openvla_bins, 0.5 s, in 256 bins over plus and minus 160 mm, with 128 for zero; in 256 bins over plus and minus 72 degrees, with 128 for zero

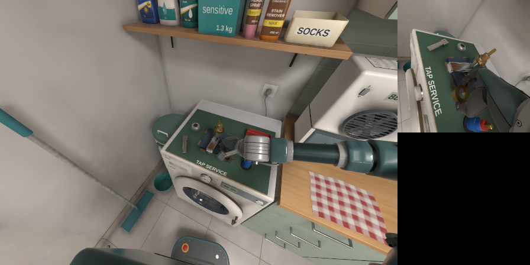R 128 105 603, 0 67 75, -28 -72 64, 39, tips 15 20 124, 24 75 125, 6 75 125, -10 43 56, -22 42 51. Base. Head 12 48. Camera 603, 0 -67 -75

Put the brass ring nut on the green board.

132 169 144 128 131 131 65 128 128 128 128 128 128 128 128 128 128 128 128 128 128 128 128 128 128 128 128
